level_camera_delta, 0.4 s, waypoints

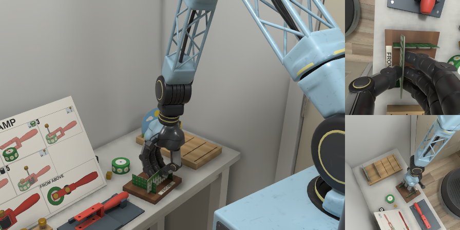R -15 740 1154, -11 99 7, -82 -13 55, 0, tips 0 -11 175, 30 8 178, 0 8 178, -30 9 177. Camera 812, 1 43 90, 100 -3 0

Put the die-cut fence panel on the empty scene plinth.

R500510500t500519491i500489496m500489495r500492497
